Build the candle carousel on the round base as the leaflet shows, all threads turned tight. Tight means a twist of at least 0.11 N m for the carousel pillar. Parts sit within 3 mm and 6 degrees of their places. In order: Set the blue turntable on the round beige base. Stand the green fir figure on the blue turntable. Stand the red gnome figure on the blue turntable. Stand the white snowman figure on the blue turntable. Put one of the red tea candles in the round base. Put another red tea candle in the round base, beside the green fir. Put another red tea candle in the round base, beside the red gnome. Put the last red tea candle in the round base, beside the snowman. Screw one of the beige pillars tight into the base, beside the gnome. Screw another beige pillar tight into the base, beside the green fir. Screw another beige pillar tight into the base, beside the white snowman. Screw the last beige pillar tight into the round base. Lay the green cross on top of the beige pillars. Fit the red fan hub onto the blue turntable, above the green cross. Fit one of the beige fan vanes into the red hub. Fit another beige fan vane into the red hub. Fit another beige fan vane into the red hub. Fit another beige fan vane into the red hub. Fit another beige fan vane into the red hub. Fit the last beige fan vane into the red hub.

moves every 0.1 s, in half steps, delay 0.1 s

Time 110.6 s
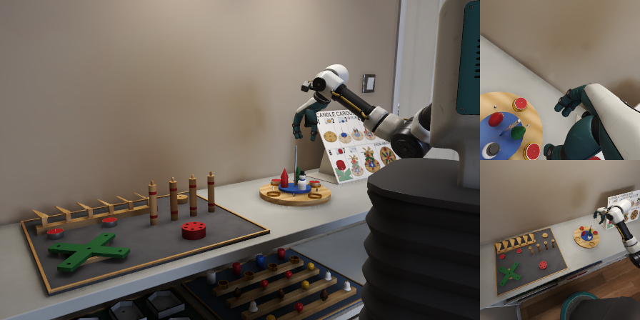C512 R554548576501600501442500582052t515514625i524580626m506580625r490540566l479540559e617540505

R419494474500464500500
R433496477500470500500
R455496482500480502500
R478496491
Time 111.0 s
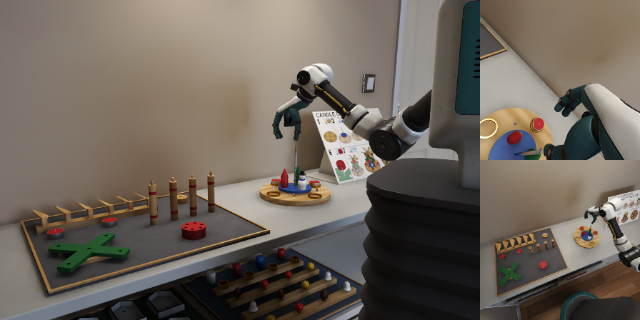C512 R539547571501600500425500566052t515514625i524580626m506580625r490540566l479540559e602539503

hold
hold
R502496496
hold
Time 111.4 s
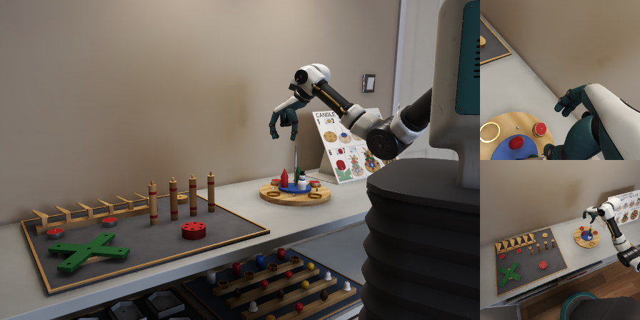C512 R537547571500600500424500565052t515514625i524580626m506580625r490540566l479540559e599539503

hold
B503501507
B507503520
R496498498 B512506535
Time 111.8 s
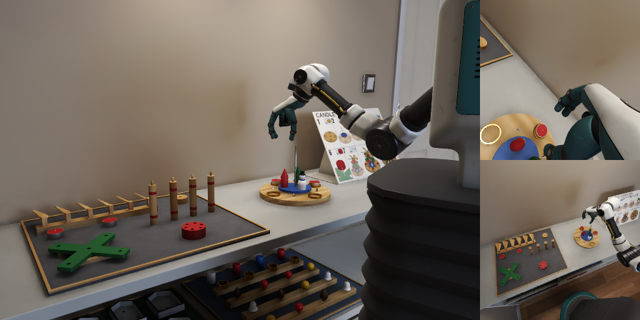C512 R535547570500600500423499564052t515514625i524580626m506580625r490540566l479540559e598539503

B516509549
B520511560
B523512567
B525513572
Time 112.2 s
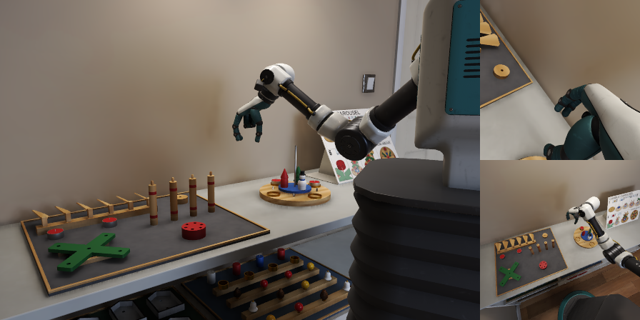C512 R501547559500600500414500551052t515514625i524580626m506580625r490540566l479540559e578539502

B525514575
B524513573
B523512568
B521511561
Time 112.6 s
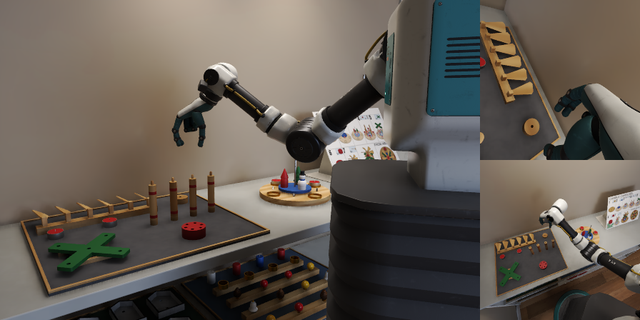C512 R457547536500600500405500532052t515514625i524580626m506580625r490540566l479540559e545539497

B517509550
B513506538
B508504524
B503502510
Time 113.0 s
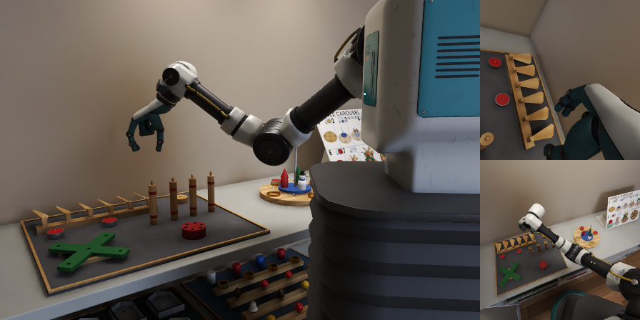C512 R433547516500600500402500518052t515514625i524580626m506580625r490540566l479540559e523539489

hold
hold
hold
hold
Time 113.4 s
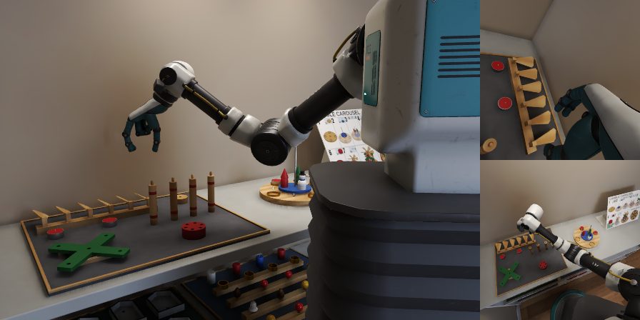C512 R432547515500600500402500517052t515514625i524580626m506580625r490540566l479540559e521539488

hold
hold
hold
hold
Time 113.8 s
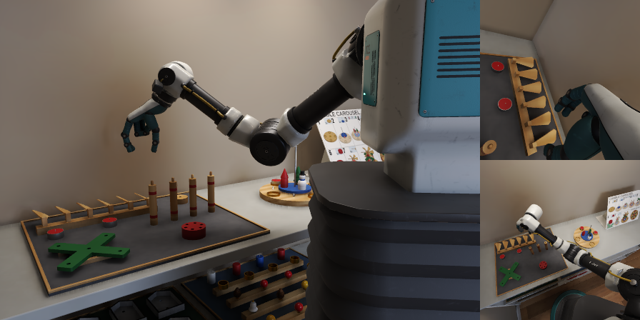C512 R432547515500600500402500517052t515514625i524580626m506580625r490540566l479540559e520539487

R489520485500492500500
R474548469500484500500
R464572456500476500500
R457582450500472500500
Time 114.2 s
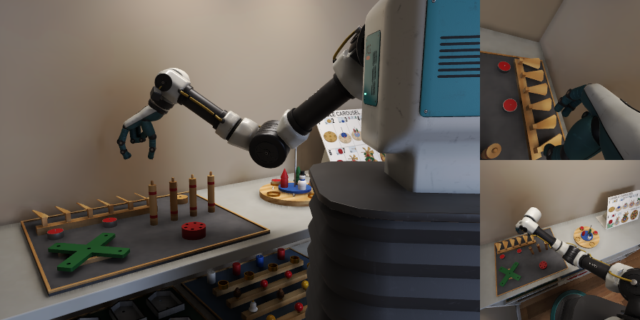C512 R429553512500600500401500511052t515514625i524580626m506580625r490540566l479540559e519540485

R455588448500470500500
R455588448500470502500
R457586450502470502500
R460584452502472502500
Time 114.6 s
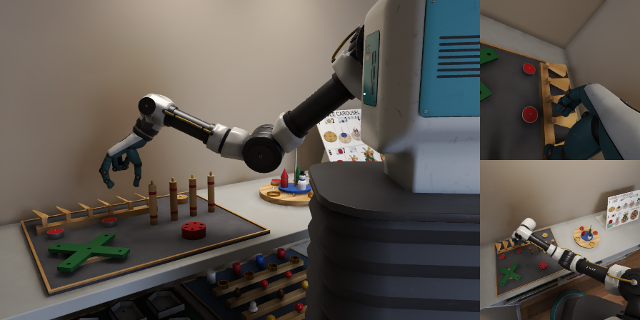C512 R420571502500600500401500490052t515514625i524580626m506580625r490540566l479540559e515541477

R464574458500476500500
R474558469500484500500
R487530483500490502500
R498508492
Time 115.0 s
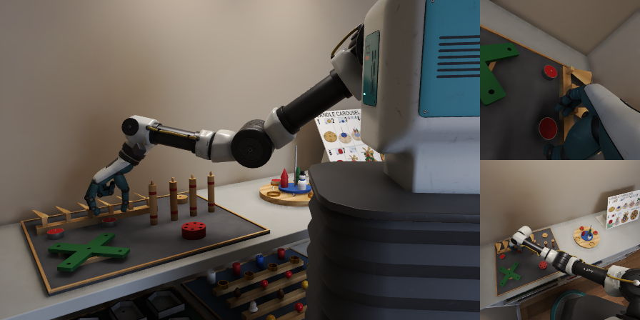C512 R413586494501600500403501475052t515514625i524580626m506580625r490540566l479540559e509537471

hold
R504496500
hold
hold
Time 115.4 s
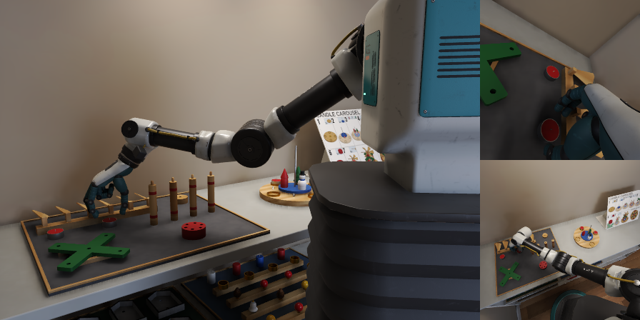C512 R413586494500600500403500474052t515514625i524580626m506580625r490540566l479540559e508537471

R502514498
R502530498502502500500t500502500i500499500
R502530498t501506499i500497499m500497499r500500499
R502514498t500501500i500499500m500499500r501500500
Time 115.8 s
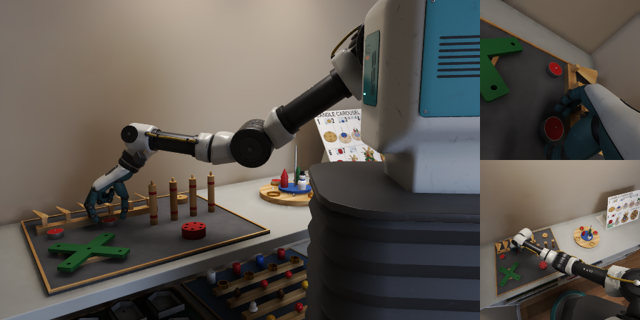C512 R413591494500600500403500475050t515514625i524580626m506580625r490540566l479540559e508537470

Rt500504500i500498500m500498500r500500499
Rt500499500i500499500r500500501
Rt500504500i500495500m500495500
Rt500504500i500495500
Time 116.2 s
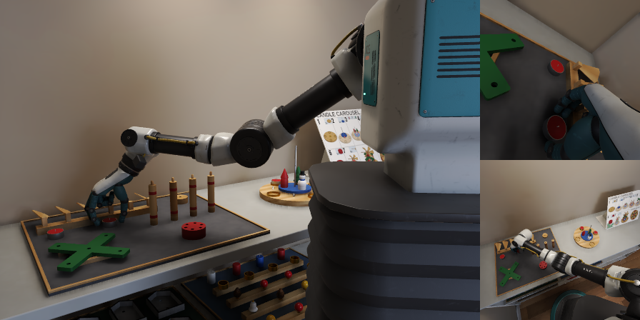C512 R413592494500600501403500475045t515518624i524577625m506578625r490540566l479540559e508537470

Ri500495500m500495500
Rt500504500i500495500m500495500
R502496498t500504500i500495500
Rt500504500i500495500m500495500
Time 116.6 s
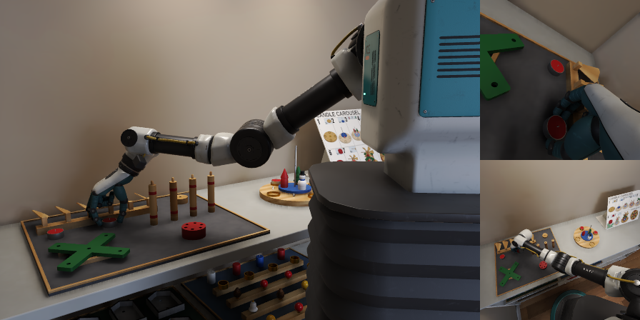C512 R413592494500600501403500475034t515522625i524571625m506571625r490540566l479540559e508537470

Rt500501500i500499500m500499500
Rt500506498i499498499m500498499r500500499
Rt501511498i499496499m500497499r500500497l500500498
Rt501512497i499494498m500496498
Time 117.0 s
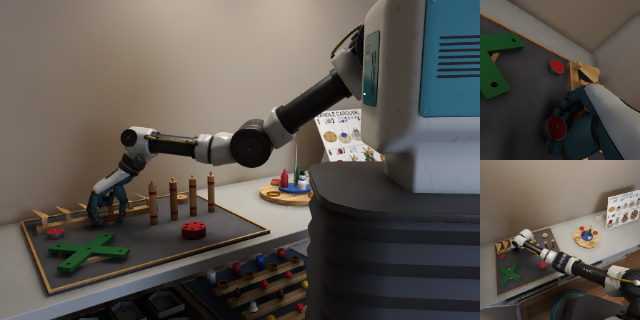C512 R413592494500600501403500475032t515523624i524570625m506570625r490540566l479540559e508537470

Rt501511498i499494499r500500497l501500497
Rt501511498i499493499m500494499r500500497
Rr500500497l501501498
Rr500500497l500500498
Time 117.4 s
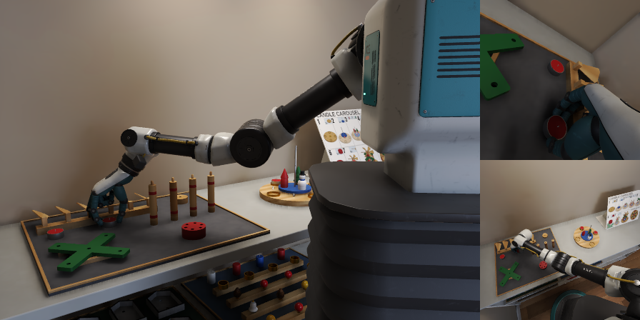C512 R413592494500600501403500475031t515524624i524569626m506570625r490540562l479540556e508537470

hold
Rm500495498r500501497l500500498
R502486498
R504470498
R504450498r500501498l500501498
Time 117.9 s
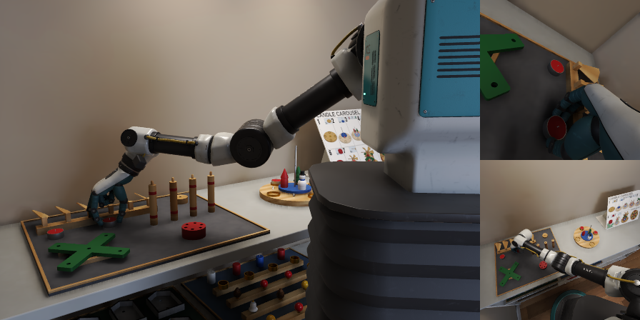C512 R413592494500600500403500475031t515523624i524569626m506569625r490540558l479540553e508537470

R504434498
R502432500
R502440500r499501499l500501499
R502460498498498500500
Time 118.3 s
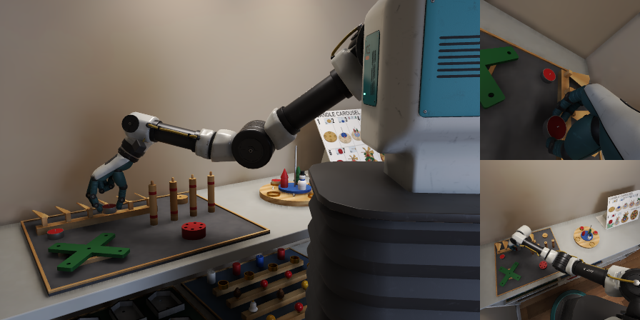C512 R413581494500600501403500475031t515523624i524569626m506569625r491541557l478541551e509537471

R502478496
hold
hold
R502496498 B500500499
B497496491
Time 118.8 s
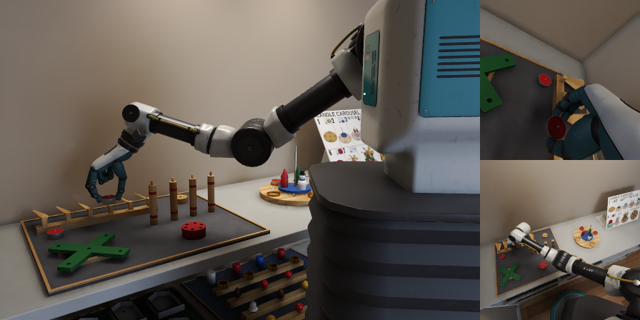C512 R413576494500600500403500474031t515523624i524569626m506569625r490542556l478542551e509536472

B492491476
B487485459
R508494504 B482479445
B479476436
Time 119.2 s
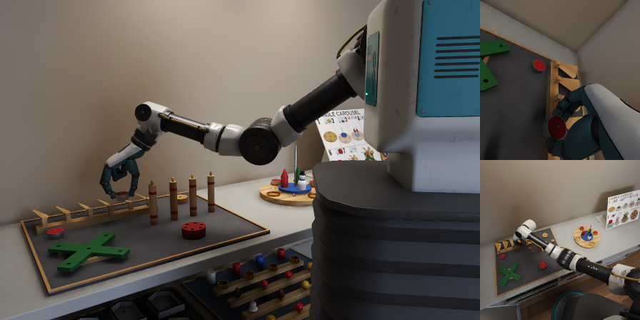C512 R422576507500600500402500481031t515523624i524569626m506569625r490542556l478542551e517537479

B477475432
B478476435
B481479442
B485484455
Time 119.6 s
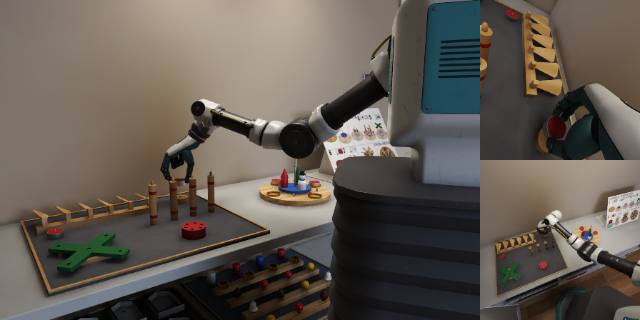C512 R457576544500600500400500500031t515523624i524569626m506569625r490542556l478542551e543536497

B490489470
hold
hold
hold
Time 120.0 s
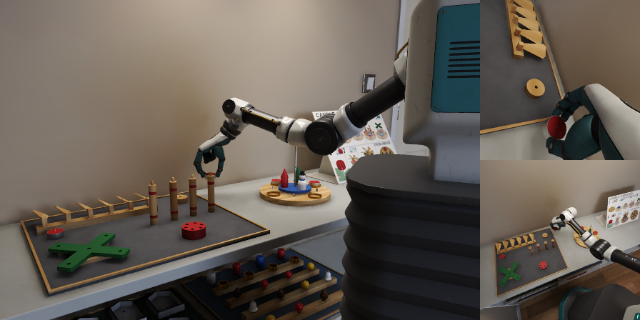C512 R476576557499600500400499509031t515523624i524569626m506569625r490542556l478542551e557536503

hold
hold
hold
hold
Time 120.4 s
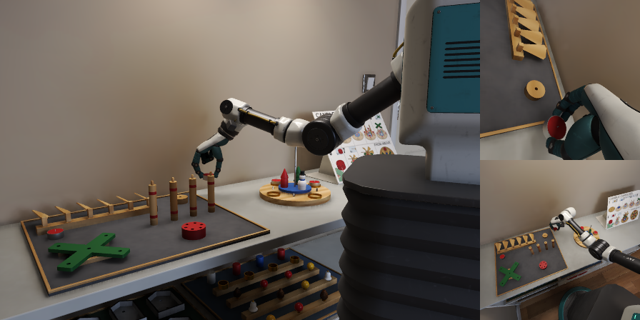C512 R474576557500600500400500509031t515523624i524569626m506569625r490542556l478542551e557536503

hold
hold
hold
hold
